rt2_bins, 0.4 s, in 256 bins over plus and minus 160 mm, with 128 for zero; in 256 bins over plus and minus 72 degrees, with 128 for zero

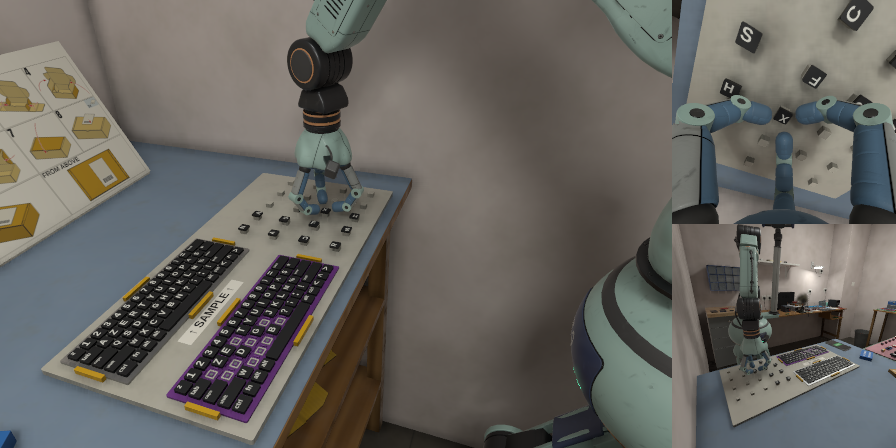R 461 -164 21, 0 1 -100, 100 1 0, 26, tips 0 -21 132, 18 10 133, -18 11 132. Base. Camera 180 513 435, 31 -80 -52, -94 -35 -2

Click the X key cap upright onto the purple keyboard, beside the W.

0 128 128 125 128 128 128 219 128 131 129 124 126 128 131 127 129 128 128 128
